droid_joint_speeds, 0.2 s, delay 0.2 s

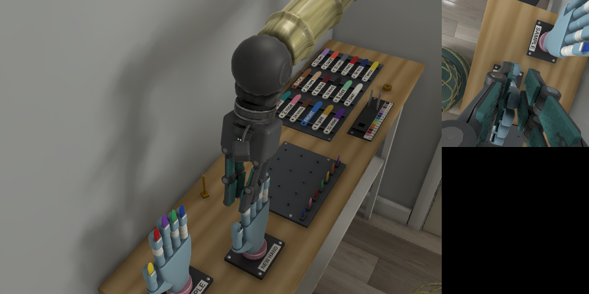R joints 117 -8 87 94 -62 -68 -4, 468 418 212, -5 23 -97, 97 22 0, 17. Torso joints 499. Camera 107 793 791, 55 -50 -67, -70 -72 -3

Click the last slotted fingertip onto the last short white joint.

[-0.07, 0.00, 0.00, 0.01, -0.08, -0.01, 0.03, 1.00, 0.003]
